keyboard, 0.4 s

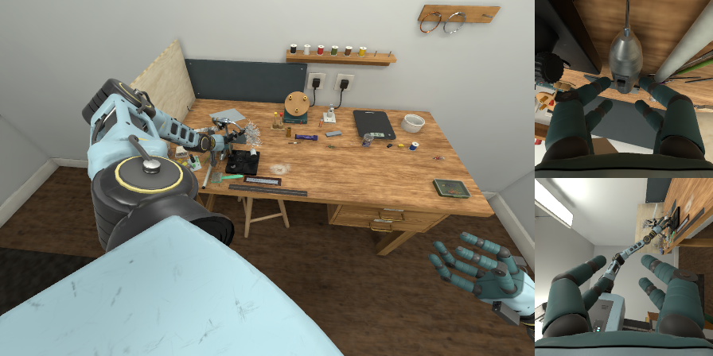R 362 409 140, -73 -18 66, -15 98 11, 45, tips 18 -30 131, 19 30 131, -19 30 131, -19 -30 131. L -192 626 686, 23 67 71, -97 20 13, 35, tips 19 27 131, 19 -25 131, -19 -24 131, -19 24 131. Camera 660, 0 79 62, 100 0 0

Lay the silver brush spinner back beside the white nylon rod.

L> a8 r12 s4 i4 e4 l1 x1 thumb 0 -3 0
